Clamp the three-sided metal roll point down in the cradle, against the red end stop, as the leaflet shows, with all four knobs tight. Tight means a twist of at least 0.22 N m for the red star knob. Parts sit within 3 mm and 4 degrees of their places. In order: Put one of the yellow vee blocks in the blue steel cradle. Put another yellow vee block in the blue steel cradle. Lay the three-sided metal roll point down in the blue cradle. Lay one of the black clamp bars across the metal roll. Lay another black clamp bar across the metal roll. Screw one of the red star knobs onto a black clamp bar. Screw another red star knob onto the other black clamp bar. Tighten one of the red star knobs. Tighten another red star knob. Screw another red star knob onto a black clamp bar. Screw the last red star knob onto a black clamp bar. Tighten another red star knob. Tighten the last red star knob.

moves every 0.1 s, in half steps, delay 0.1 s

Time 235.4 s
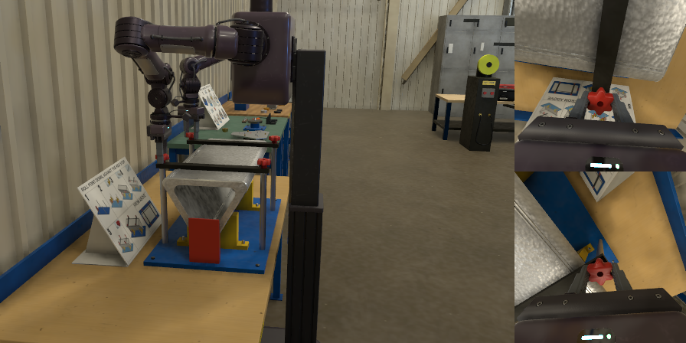C516 R434605755500600500419500558042e497507780 L421606656500600500484500401042e418503590

R501498498500510500500 L502500497500600500500e503468517
R501498498500510500500 L502500497500600500500
R501498498500512500500 L504500498500598500500
R501498498500512500500 L504500498500598500500
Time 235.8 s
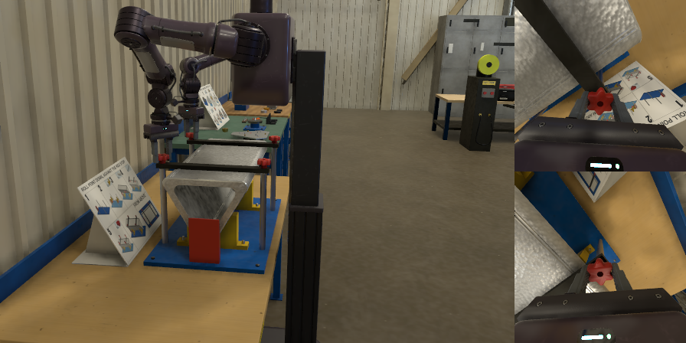C516 R434605755500600500423500564042e497508780 L421606656500600500421500439042e418497593

R501498498500510500500 L504500498500600500500
R501498498500510500500 L504500498500600500500
R501498498500512500500 L504500498500596500500e507470525
R501498498500524500500 L504500498500574500500
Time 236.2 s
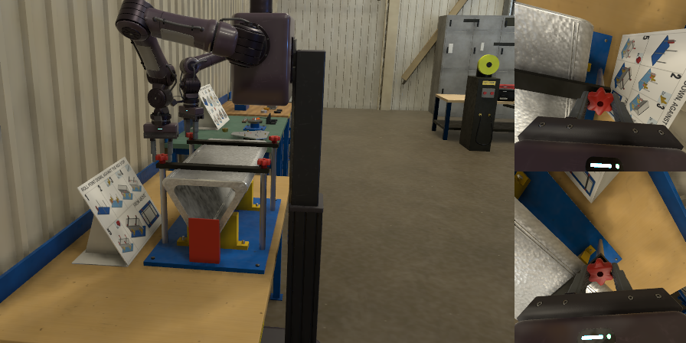C516 R434605755500600500429500570042e497508780 L421606656500600500400500510042e419491596

R501498498500536500500 L504500498498552499500
R501498498500540500500 L504500498500544500500
R501498498500542500500 L504500498500542500500
R501498498500544500500 L504498498498542499500
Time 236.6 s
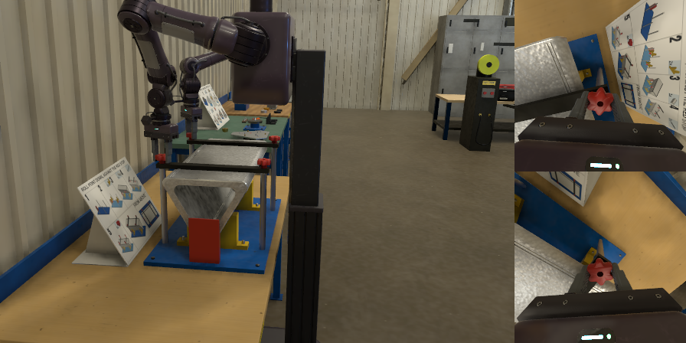C516 R434605755500600500448500586042e497508780 L421606656500600500412500548042e420487599

R501498498500540500500 L504498498500540500500
R501498498500526500500 L504498498500526500500
hold
hold
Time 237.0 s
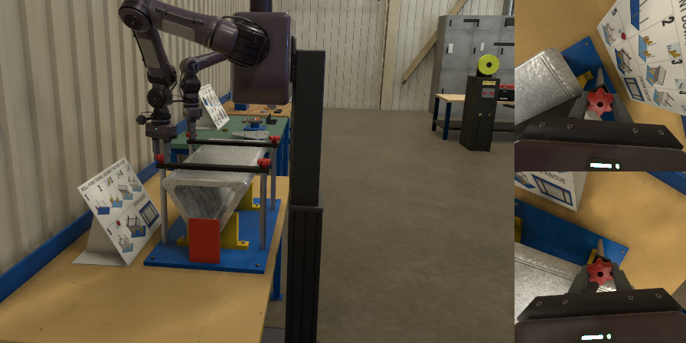C516 R434605755500600500464500593042e497508780 L421606656500600500423500563042e421485600

R501498498500512500524 L504498498500510500524
hold
hold
L503498500
hold
